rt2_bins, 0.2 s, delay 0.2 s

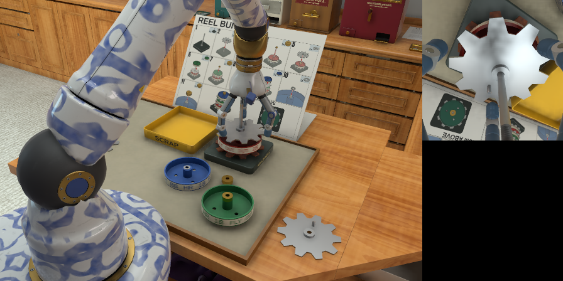R 561 17 100, 0 0 -100, -11 99 0, 106, tips 0 -61 147, 53 30 147, -53 30 147. Base. Camera -165 -411 572, 69 50 -53, 59 -80 1

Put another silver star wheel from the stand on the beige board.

0 128 128 127 128 128 128 93 128 128 128 125 126 128 130 127 128 128 128 128
